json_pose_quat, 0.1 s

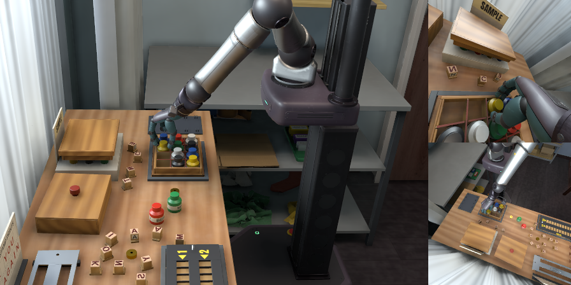R 475 85 856, 0 1 -100, 85 -53 0, 33, tips 15 22 125, 24 70 125, 6 71 125, -10 42 59, -22 41 54. Base. Camera 465 1538 1693, -9 -86 -50, -100 8 5
{"arm": {"position": [0.475, 0.085, 0.856], "rotation": [0.004, -0.875, -0.484, -0.003], "gripper": 0.033, "thumb": [0.015, 0.022, 0.125], "index": [0.024, 0.070, 0.125], "middle": [0.006, 0.071, 0.125], "ring": [-0.010, 0.042, 0.059], "little": [-0.022, 0.041, 0.054]}, "base": [0.000, 0.000, 0.000]}

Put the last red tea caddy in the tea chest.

{"arm": {"position": [0.475, 0.086, 0.862], "index": [0.024, 0.071, 0.125], "ring": [-0.010, 0.041, 0.063], "little": [-0.021, 0.040, 0.057]}}
